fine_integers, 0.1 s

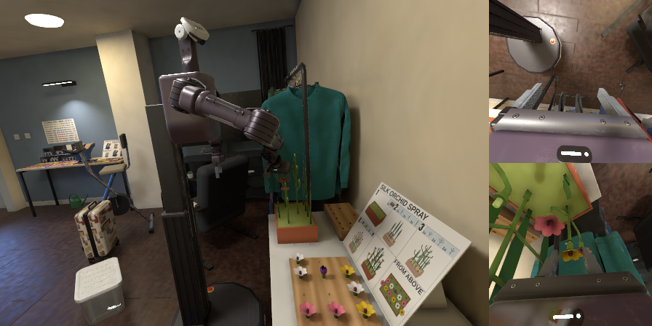R 422 88 228, 30 49 -82, -85 53 0, 47. L 46 365 209, 0 0 -100, 0 100 0, 110. Base. Camera 310 -1070 614, -7 97 -24, 99 4 -10
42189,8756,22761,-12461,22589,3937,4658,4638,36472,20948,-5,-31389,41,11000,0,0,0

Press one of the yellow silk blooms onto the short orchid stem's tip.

42210,8761,22624,-12468,22592,3932,3668,4645,36489,20937,-5,-31400,26,11000,-4,-2,3
